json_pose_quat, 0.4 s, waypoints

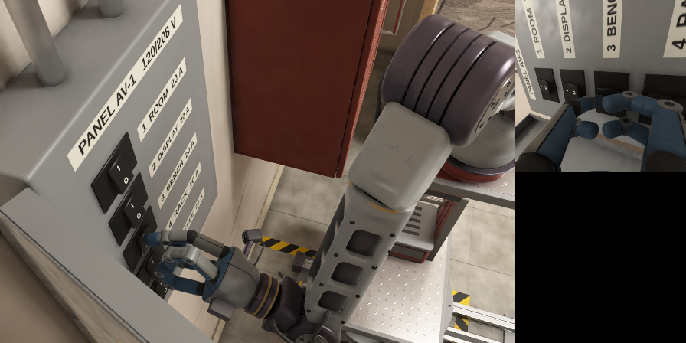R 577 -454 1298, -2 -93 38, -1 -38 -93, 0, tips 0 0 146, 18 11 108, -18 11 108, -18 -11 108. Camera 845 -223 1872, -59 -19 -79, -30 95 0
{"arm": {"position": [0.577, -0.454, 1.298], "rotation": [0.008, -0.006, -0.557, 0.830], "gripper": 0.000, "thumb": [0.000, 0.000, 0.146], "index": [0.018, 0.011, 0.108], "middle": [-0.018, 0.011, 0.108], "ring": [-0.018, -0.011, 0.108]}}

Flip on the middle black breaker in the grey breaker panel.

{"arm": {"position": [0.577, -0.463, 1.298], "rotation": [0.008, -0.005, -0.559, 0.829], "thumb": [0.000, 0.000, 0.147], "middle": [-0.018, 0.011, 0.109], "ring": [-0.018, -0.010, 0.108]}}
